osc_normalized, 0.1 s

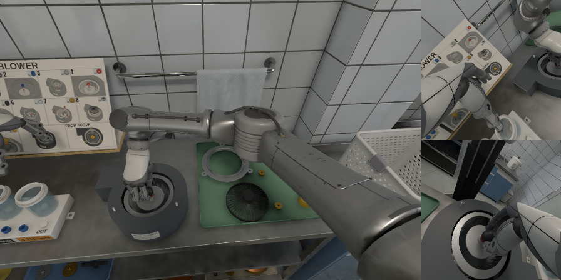R 507 166 103, 0 1 -100, -98 19 1, 26, tips 15 28 134, 26 71 135, 7 71 136, -11 43 71. L 532 441 277, 0 0 -100, -94 34 0, 104, tips 9 10 133, 25 -112 135, 6 -113 135, -11 -113 131. Base. Camera 138 -2 662, 72 -7 -69, -9 -100 0

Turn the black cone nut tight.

[-0.001, -0.003, 0.002, -0.001, 0.002, 0.005, 0.81, -0.002, -0.011, 0.000, 0.000, 0.000, 0.000, 0.000, -0.012, 0.000, 0.000, 0.000, 0.000, -0.001, -0.003, 0.002, 0.000, 0.000, 0.000, -1.00, 0.000, 0.000, 0.000, 0.000, 0.000, 0.000, 0.000, 0.000, 0.000, 0.000, 0.000, 0.000, 0.000, 0.000, 0.000]
